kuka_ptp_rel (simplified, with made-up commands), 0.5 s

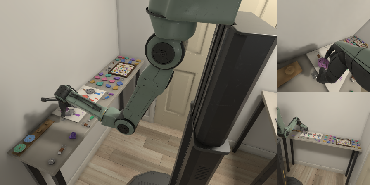R joints 9 14 94 -27 -80 63, 647 -168 39, 18 7 -98, 34 -94 0, 26, tips 22 25 129, 22 87 131, 8 54 76, -14 51 68. Torso joints 714. Base. Camera 79 523 787, 13 -79 -60, -98 -18 3

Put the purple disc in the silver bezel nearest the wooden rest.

PTP_REL {A1 2.17, A2 -0.97, A3 -1.45, A4 0.65, A5 2.86, A6 -1.35}
GRIP(10.9)
